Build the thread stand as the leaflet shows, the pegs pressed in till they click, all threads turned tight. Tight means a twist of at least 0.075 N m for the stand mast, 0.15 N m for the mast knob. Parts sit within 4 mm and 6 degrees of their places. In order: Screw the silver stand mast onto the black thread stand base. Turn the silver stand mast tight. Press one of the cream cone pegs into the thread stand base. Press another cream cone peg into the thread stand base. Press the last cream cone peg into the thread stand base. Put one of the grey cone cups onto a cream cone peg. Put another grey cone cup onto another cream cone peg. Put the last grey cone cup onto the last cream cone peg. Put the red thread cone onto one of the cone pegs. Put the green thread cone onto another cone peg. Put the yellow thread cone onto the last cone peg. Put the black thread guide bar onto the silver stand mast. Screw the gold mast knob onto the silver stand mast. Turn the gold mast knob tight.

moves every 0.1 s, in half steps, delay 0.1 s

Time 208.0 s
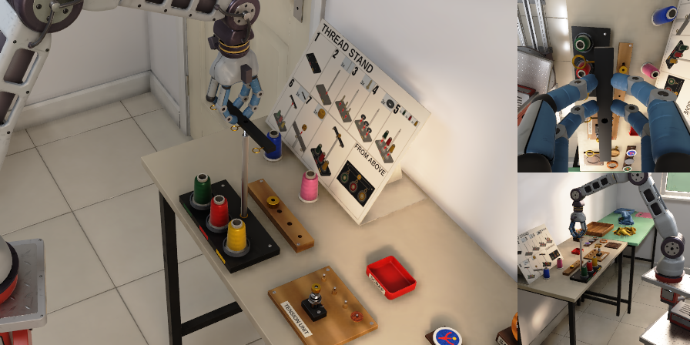C542 R492769601501600502583498555013t518487645i518516646m482515646r482486646e417673553

hold
hold
hold
R502512501
R502524501t500521489i500467482m500467482r500531483
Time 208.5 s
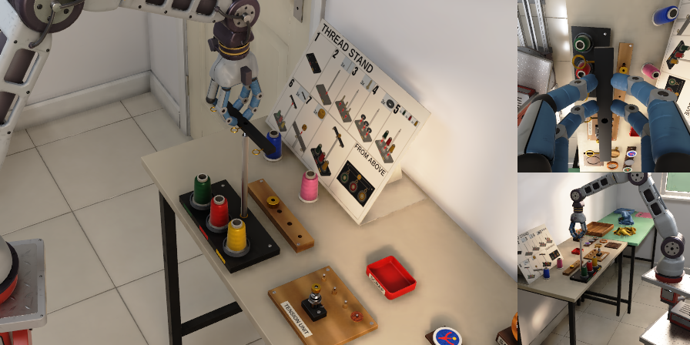C542 R493770601501600502583498555013t518487645i518516646m482515646r482486646e417674553

R500524500t500507497i500488496m500488496r500511496
R498514499t500499500i500500501m500500501r500501500
R500506500i500501500m500501500r500499500
hold
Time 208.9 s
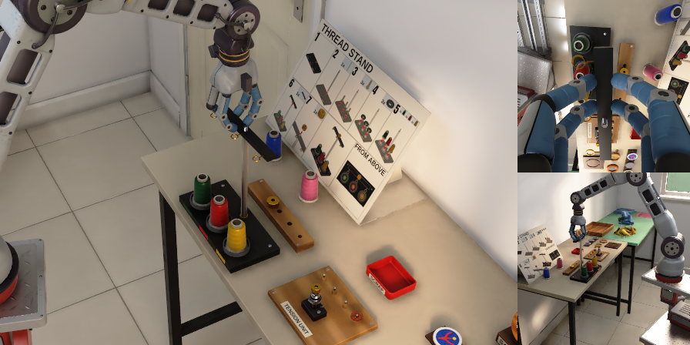C542 R493774601501600502583498555015t518485646i518516647m482516647r482485646e418674554

Rt500500499i500500499m500500499r500500499
Rt500498499i500502499m500502499r500498499
Rt500493500i500506500m500507500r500493500
Rt500491501i500507500m500507500r500491500
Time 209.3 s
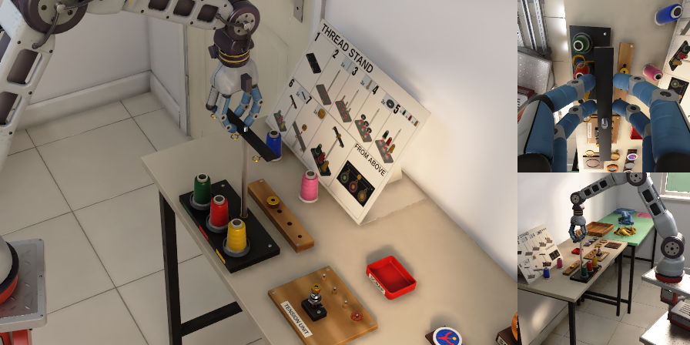C542 R493775601501600502583498555020t518483645i518519646m482519646r482483646e418674554

Rt500494501i500505500m500505500r500494501
Ri500502500
hold
Rt500499500i500501500m500501500r500499500
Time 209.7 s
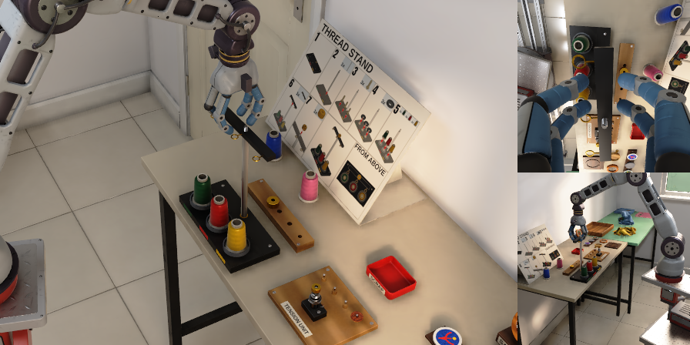C542 R493775601501600502583498555033t518476646i518525646m482525646r482475647e418674554

R500486500t500495500i500505500m500505500r500495500
R500466500m500505500
R511454504500496500500t500496500r500496500
R530456512497488501500i500502500
